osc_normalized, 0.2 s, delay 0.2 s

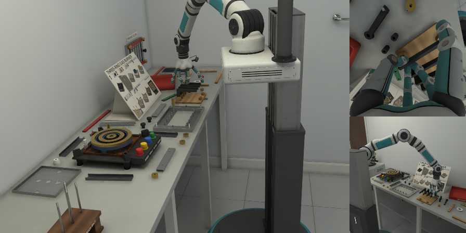R 363 -538 79, -3 1 -100, 17 99 0, 4, tips 0 -10 146, 90 -30 145, 6 8 147, -6 8 146, -90 -29 145. Base. Camera 202 1596 735, 11 -92 -37, -99 -8 -8

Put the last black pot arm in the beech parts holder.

[0.000, 0.000, 0.023, 0.000, 0.000, 0.000, 0.92, 0.000, -0.025, 0.009, 0.008, -0.007, 0.001, 0.013, 0.022, 0.009, -0.009, 0.019, 0.009, 0.000, 0.000, 0.000, 0.000, 0.000, 0.000]
